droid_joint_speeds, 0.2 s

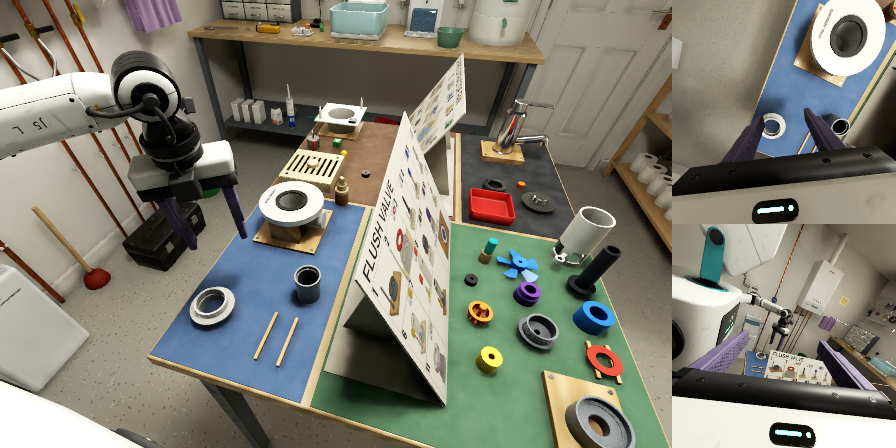R joints 22 44 41 131 -45 86 -27, 271 -199 453, 19 98 -7, 95 -16 27, 128. L joints 86 73 -81 113 -93 92 77, 422 360 139, 9 1 -100, 61 -79 4, 74. Torso joints 372. Base. Camera 147 30 523, 68 27 -69, 37 -93 0

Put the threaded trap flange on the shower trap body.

[0.00, 0.00, 0.00, 0.00, 0.00, 0.00, 0.00, 0.00, -0.19, 0.37, -0.03, 0.46, 0.10, -0.03, 0.47, 0.42, 0.000, 0.000, 0.000, 0.00]
